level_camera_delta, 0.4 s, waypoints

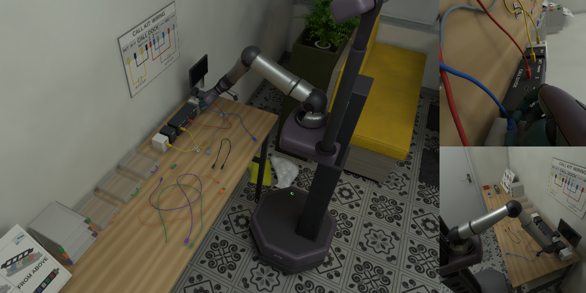R -101 1251 1540, -60 75 28, -45 -3 -89, 4, tips 19 33 106, 19 60 108, 6 45 63, -10 43 56, -22 42 51. Base. Camera 2112, 0 72 70, 100 0 0

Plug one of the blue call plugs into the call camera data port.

R499501500500500500507t500495502i500504500m500500500r500500500l501499501 B500500500
